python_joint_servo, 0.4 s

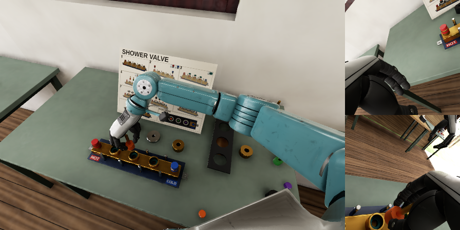R joints 59 15 -65 82 82 -72 -48, 427 24 134, -1 0 -100, -22 98 0, 21, tips 15 27 124, 24 63 125, 6 63 125. L joints -24 52 28 132 55 -72 10, 346 393 179, 0 0 -100, -99 15 0, 29, tips 15 -25 124, 24 -69 125, 7 -69 126. Torso joints 409. Base. Head -19 50. Camera 111 -24 621, 61 -20 -77, -32 -95 0
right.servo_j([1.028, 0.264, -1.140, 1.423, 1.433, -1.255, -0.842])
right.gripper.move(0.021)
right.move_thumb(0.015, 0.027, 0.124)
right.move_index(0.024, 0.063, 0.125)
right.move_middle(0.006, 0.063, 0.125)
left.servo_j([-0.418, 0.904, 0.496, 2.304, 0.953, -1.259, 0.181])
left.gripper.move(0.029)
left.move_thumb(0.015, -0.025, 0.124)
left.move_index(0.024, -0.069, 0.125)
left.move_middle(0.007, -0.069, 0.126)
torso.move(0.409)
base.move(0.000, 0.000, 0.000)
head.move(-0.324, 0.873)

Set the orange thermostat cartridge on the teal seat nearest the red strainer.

right.servo_j([1.063, 0.039, -1.149, 1.099, 1.354, -1.148, -0.834])
right.gripper.move(0.006)
right.move_thumb(0.016, 0.042, 0.120)
right.move_index(0.023, 0.057, 0.123)
right.move_middle(0.006, 0.056, 0.122)
left.servo_j([-0.418, 0.903, 0.496, 2.306, 0.953, -1.260, 0.182])
